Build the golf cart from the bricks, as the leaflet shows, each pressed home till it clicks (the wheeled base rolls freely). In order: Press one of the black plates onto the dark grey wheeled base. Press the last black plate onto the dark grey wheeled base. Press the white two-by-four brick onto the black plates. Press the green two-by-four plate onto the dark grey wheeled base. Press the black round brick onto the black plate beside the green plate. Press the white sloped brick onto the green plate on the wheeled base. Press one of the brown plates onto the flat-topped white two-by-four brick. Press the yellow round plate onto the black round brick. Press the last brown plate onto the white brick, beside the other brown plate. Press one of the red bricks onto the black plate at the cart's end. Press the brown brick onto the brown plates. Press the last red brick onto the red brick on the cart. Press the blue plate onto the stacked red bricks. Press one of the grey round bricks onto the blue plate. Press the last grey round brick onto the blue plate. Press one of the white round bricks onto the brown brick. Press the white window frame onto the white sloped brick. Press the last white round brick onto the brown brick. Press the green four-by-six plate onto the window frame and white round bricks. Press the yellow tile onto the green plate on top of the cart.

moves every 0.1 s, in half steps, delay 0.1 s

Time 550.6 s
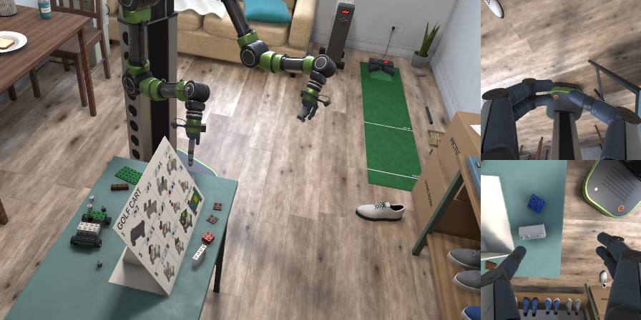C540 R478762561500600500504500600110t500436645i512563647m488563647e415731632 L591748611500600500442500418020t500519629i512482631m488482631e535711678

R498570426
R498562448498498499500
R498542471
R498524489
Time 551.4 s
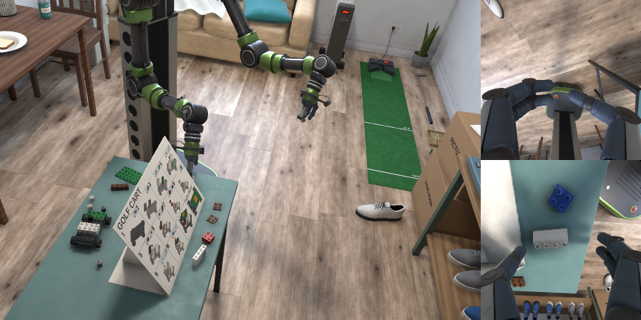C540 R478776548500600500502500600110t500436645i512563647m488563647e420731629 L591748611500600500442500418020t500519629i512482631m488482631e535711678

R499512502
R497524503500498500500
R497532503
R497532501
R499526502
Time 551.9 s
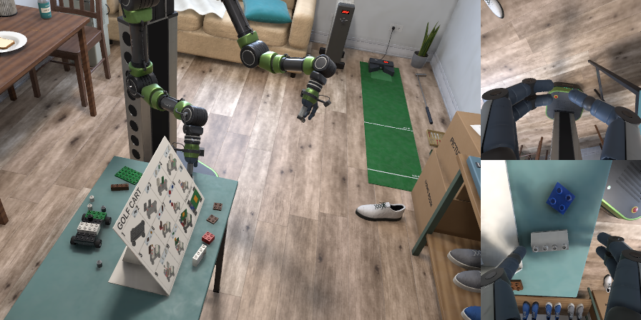C540 R478779548500600500502500600110t500436645i512563647m488563647e420731629 L591748611500600500442500418020t500519629i512482631m488482631e535711678

R499518502
R499510502
hold
hold
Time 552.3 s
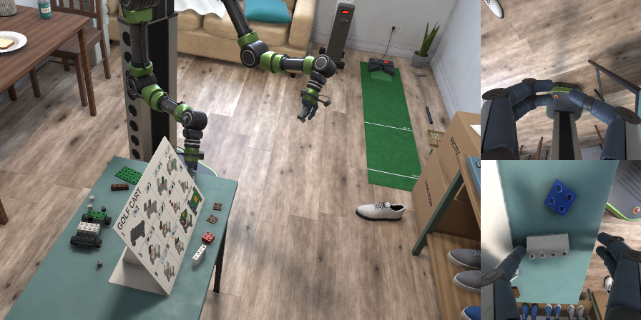C540 R478783548500600500502500600110t500436645i512563647m488563647e419731629 L591748611500600500442500418020t500519629i512482631m488482631e535711678

hold
Rt500504500i500496500m500496500
Rt500512500i500488500m500488500
Rt500512500i500488500
Rt500512500i500488500m500489500
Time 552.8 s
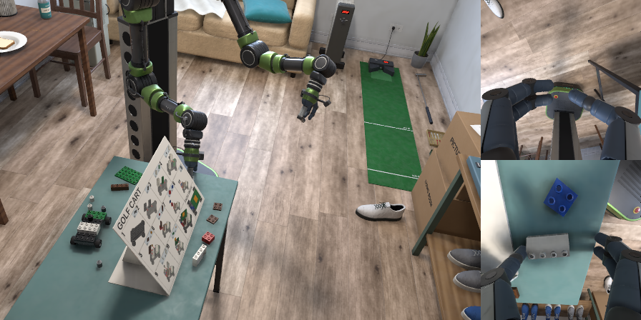C540 R478783548500600500501500600096t500443646i512556647m488556647e419731629 L591748611500600500442500418020t500519629i512482631m488482631e535711678

Rt500501500i500499500m500499500
Rt500505500i500496500m500496500
Rt500504500i500496500m500495500
Ri500495500m500496500
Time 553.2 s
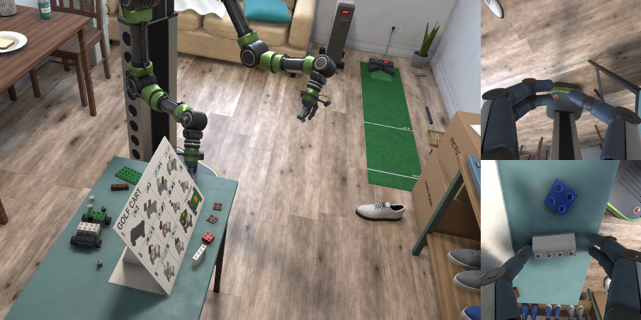C540 R478783548500600500501500600083t500450646i512549647m488550647e419731629 L591748611500600500442500418020t500519629i512482631m488482631e535711678

Rt500501500i500499500m500499500
Rt500505500i500496500m500497500
Rt500501500i500499500m500500499
R498500499500498500500t500504500i500497500m500497500
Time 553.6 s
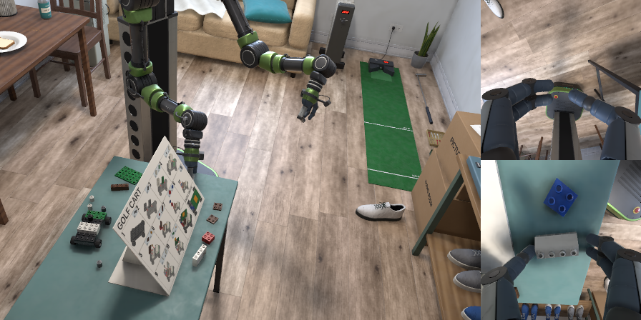C540 R478783548500600500501500600074t500454646i512545647m488546647e419731629 L591748611500600500442500418020t500519629i512482631m488482631e535711678

R498504495t500499500i500501500m500499500
R497504492i500501500
R498504493i500501500
hold
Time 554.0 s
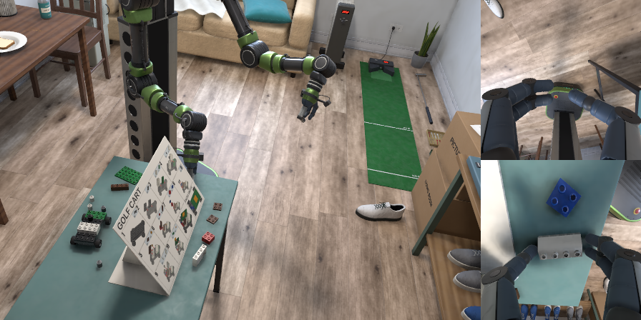C540 R478784547500600500501500600073t500455646i512545646m488545647e420731629 L591748611500600500442500418020t500519629i512482631m488482631e535711678

Ri500499500
R498502499
hold
Ri500498500
Rt500499500
Rt500503496i500495497m500495497
Rt500505494i500494495m500495495
R500504500t500506493i500494493m500494493
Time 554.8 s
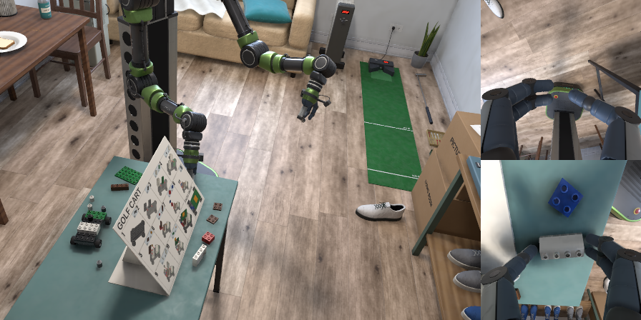C540 R478784547500600500501500600073t500455645i512544646m488545646e420731629 L591748611500600500442500418020t500519629i512482631m488482631e535711678

R499502502t500505493i500496493m500495493
R499502502t500505493i500496493m500495493
Rt500501500i500500501m500500501
Rt500511500i500493501m500493501
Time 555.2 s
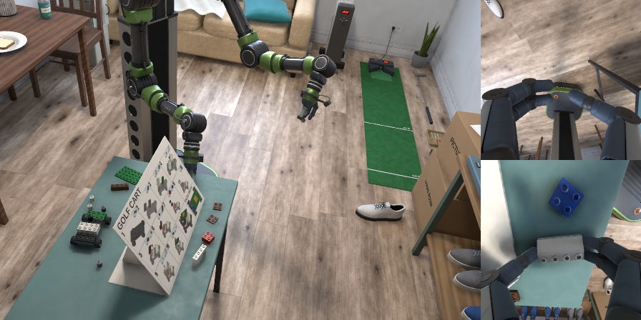C540 R478785547500600500501500600061t500460636i512538638m488538638e420731629 L591748611500600500442500418020t500519629i512482631m488482631e535711678

Rt500522497i500484500m500484500
Rt500529491i500477495m500476495
Ri500477494
Rt500527489i500477493m500477493
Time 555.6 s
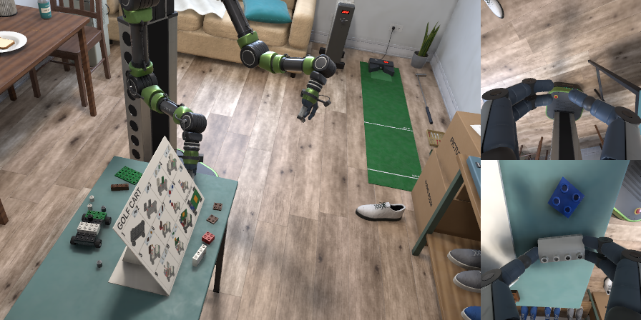C540 R478785547500600500501500600057t500463638i512538640m488538640e420731629 L591748611500600500442500418020t500519629i512482631m488482631e535711678

Rt500527490
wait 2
R497472503502502501500
R489444507503508499500
R463414512509528499500
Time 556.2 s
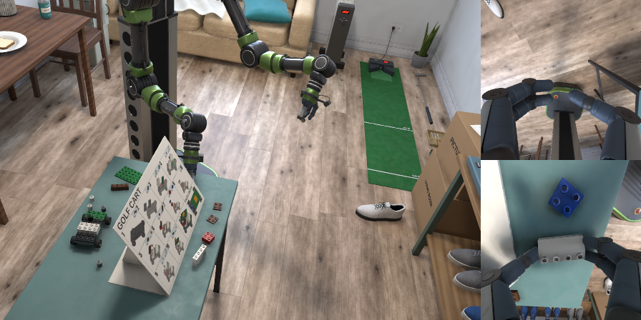C540 R478784547500600500501500600057t500464637i512538639m488538640e420731629 L591748611500600500442500418020t500519629i512482631m488482631e535711678

R428404520515548499500
R388420520519562501500
R359448517520568503500
R342476506519574507500
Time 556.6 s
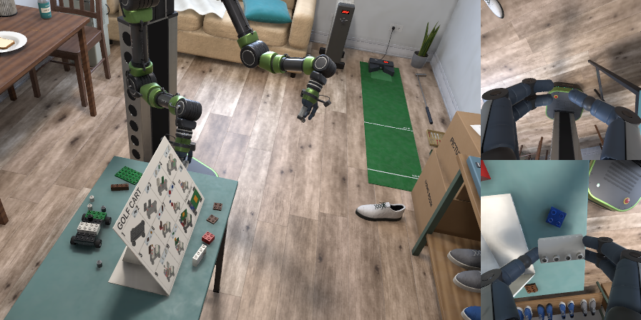C540 R468770550502600507523493597057t500464637i512538639m488538640e419731630 L591748611500600500442500418020t500519629i512482631m488482631e535711678

R339490490516578508500
R349496458510582508500
R368498424505584510500
R397496388496584509500
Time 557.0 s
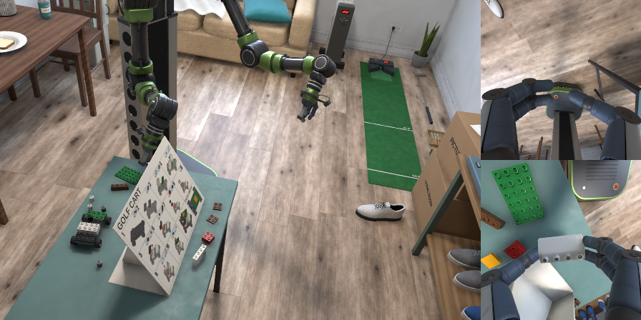C540 R442767548504599515563486576057t500464637i512538639m488538640e419731631 L591748611500600500442500418020t500519629i512482631m488482631e535711678

R421496365490582509500
R432494352486578510500
R431494350486572510500
R425494354486566510500
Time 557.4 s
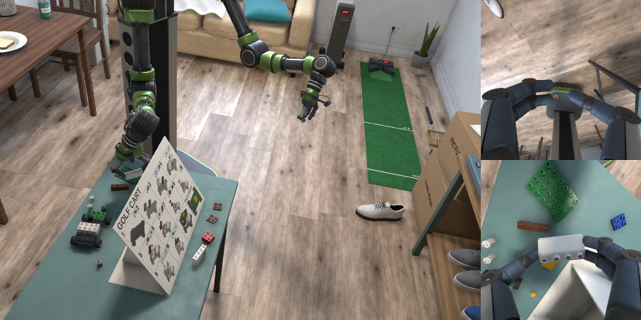C540 R427766527506599509592491538057t500464637i512538639m488538640e424730612 L591748611500600500442500418020t500519629i512482631m488482631e535711678

R418494360486558508500
R412496370491550507500
R412498383494542504500
R428508407497528503500
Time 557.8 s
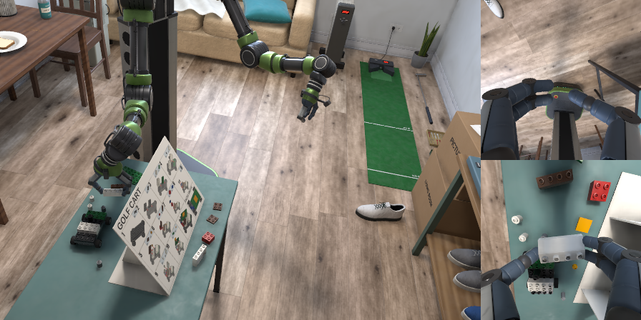C540 R413766503504600501600496504057t500464637i512538639m488538640e423723588 L591748611500600500442500418020t500519629i512482631m488482631e535711678

R449516431495516502500
R474518462
R489512485
R496506499
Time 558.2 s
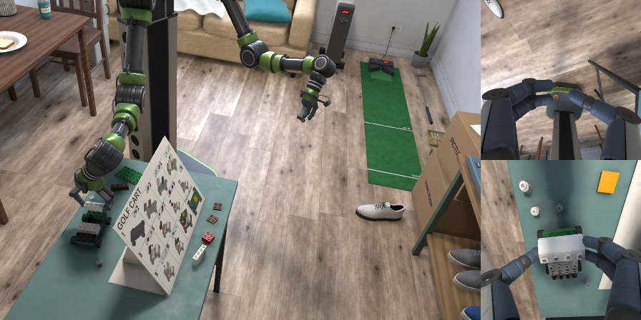C540 R403768489502600499600498490057t500464637i512538639m488538640e420715575 L591748611500600500442500418020t500519629i512482631m488482631e535711678

hold
R499502504
R501500503500502500500
hold
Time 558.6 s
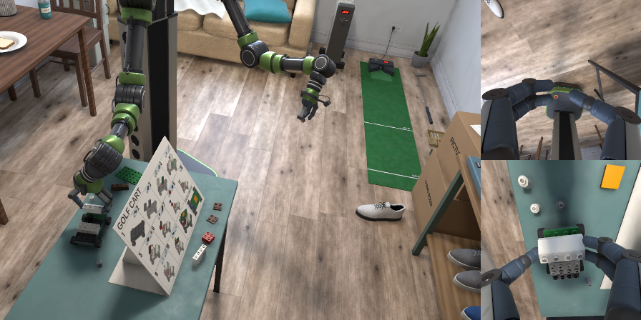C540 R403769488502600498600498490057t500464637i512538639m488538640e420715575 L591748611500600500442500418020t500519629i512482631m488482631e535711678

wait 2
R499498502
hold
R499498504
R500498504
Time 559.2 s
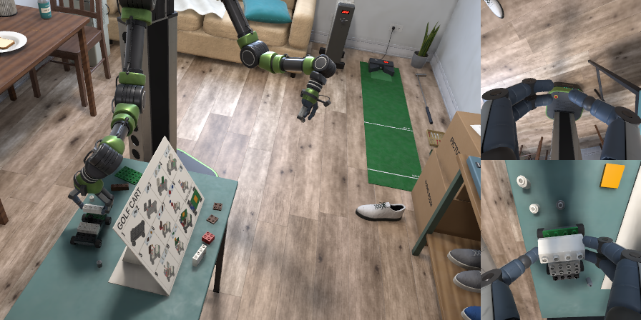C540 R403770488502600498599498490057t500464637i512538639m488538640e420715574 L591748611500600500442500418020t500519629i512482631m488482631e535711678

R502502507500498500500t500526491m500476492
R502508505
R500514504
R499518502500500500500
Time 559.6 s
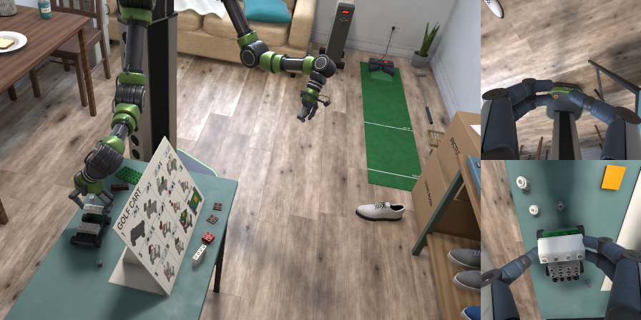C540 R403771489502600498600498490057t500464637i512537639m488538639e420715575 L591748611500600500442500418020t500519629i512482631m488482631e535711678

R500518500
R500516500
R499510502
R499508502
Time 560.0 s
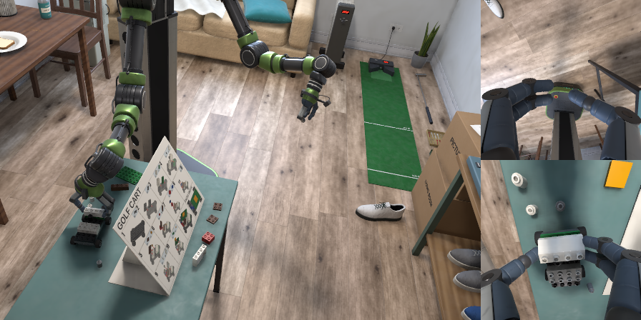C540 R403774488502600498600498490057t500464637i512537639m488538639e420715574 L591748611500600500442500418020t500519629i512482631m488482631e535711678

R499504504
hold
hold
R499500502
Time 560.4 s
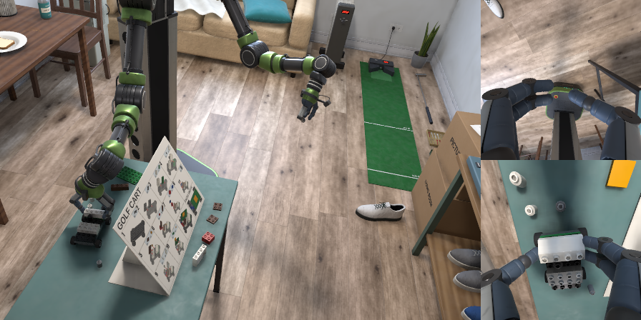C540 R403775489502600498600498490057t500464637i512538639m488538639e420715574 L591748611500600500442500418020t500519629i512482631m488482631e535711678

hold
hold
hold
hold
R500506504
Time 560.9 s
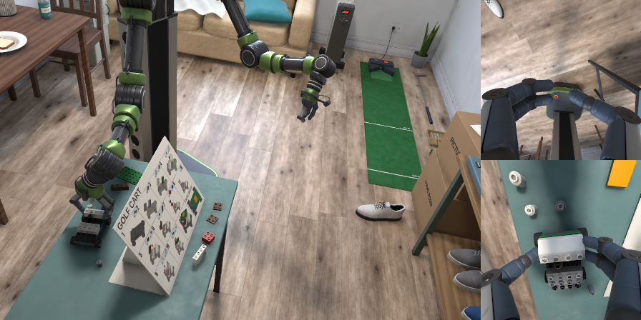C540 R403775488502600498600498490057t500464637i512537639m488538639e420715574 L591748611500600500442500418020t500519629i512482631m488482631e535711678

R500512506
R501520509
R500526511
R500530511
